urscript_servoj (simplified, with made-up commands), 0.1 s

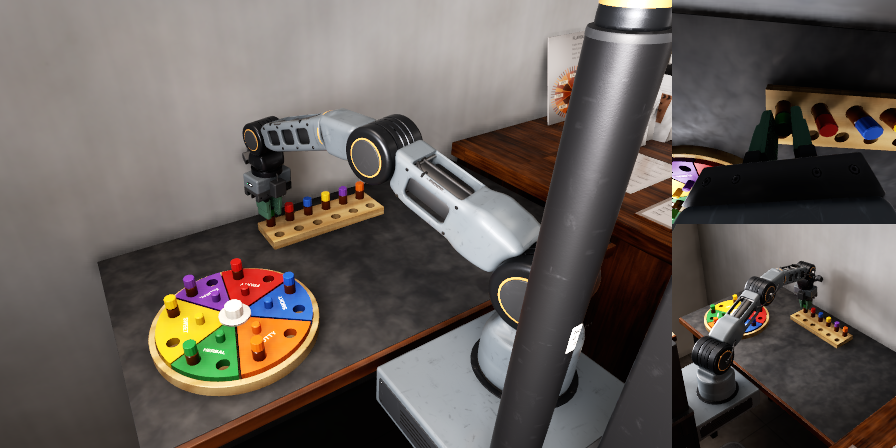R joints -15 62 45 0 69 0, 678 163 62, 7 2 -100, 25 -97 0, 19. Torso joints 480. Base. Camera -251 493 621, 74 -41 -53, -50 -87 -3
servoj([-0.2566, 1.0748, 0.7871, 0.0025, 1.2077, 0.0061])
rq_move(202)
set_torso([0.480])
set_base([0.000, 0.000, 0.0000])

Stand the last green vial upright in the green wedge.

servoj([-0.2671, 1.0161, 0.8129, 0.0021, 1.2405, 0.0081])
rq_move(254)
